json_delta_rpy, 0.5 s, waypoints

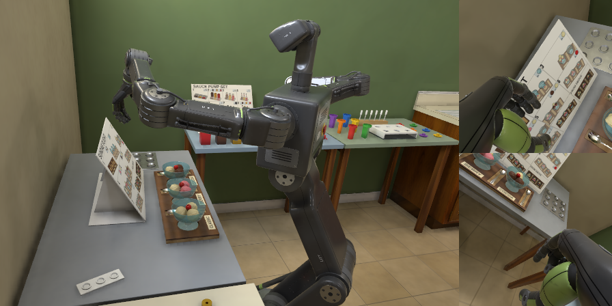R 240 -423 235, 0 0 -100, 81 58 0, 29, tips 15 16 125, 15 77 126, 6 43 74, -10 40 66, -22 39 59. L 577 145 341, -27 -21 -94, -95 -14 30, 41, tips 15 -19 124, 21 -75 125, 4 -75 125, -12 -76 122, -27 -78 109. Base. Camera -216 1128 722, 35 -86 -38, -91 -41 8

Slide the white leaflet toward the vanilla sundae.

{"right": {"position": {"x": 0.1, "y": 0.0, "z": 0.0}, "thumb": {"thumb_x": -0.1, "thumb_y": 0.2, "thumb_z": 0.0}, "index": {"index_x": 0.0, "index_y": 0.7, "index_z": -0.1}, "middle": {"middle_x": -0.1, "middle_y": 0.2, "middle_z": -0.6}, "ring": {"ring_x": 0.0, "ring_y": 0.0, "ring_z": 0.1}, "little": {"little_x": 0.2, "little_y": 0.0, "little_z": 0.0}}, "left": {"position": {"x": 34.2, "y": 132.1, "z": -12.4}, "rotation": {"roll": -7.4, "pitch": 7.5, "yaw": 22.9}, "grip": 0.43, "thumb": {"thumb_x": 0.1, "thumb_y": 0.4, "thumb_z": 0.1}, "index": {"index_x": -0.2, "index_y": -0.1, "index_z": 0.0}, "middle": {"middle_x": 0.0, "middle_y": -0.5, "middle_z": 0.2}, "ring": {"ring_x": 0.0, "ring_y": 0.2, "ring_z": 0.0}, "little": {"little_x": 0.1, "little_y": 0.0, "little_z": 0.0}}, "base": {"forward": 0.1, "left": 0.0, "turn_left": 0.0}}
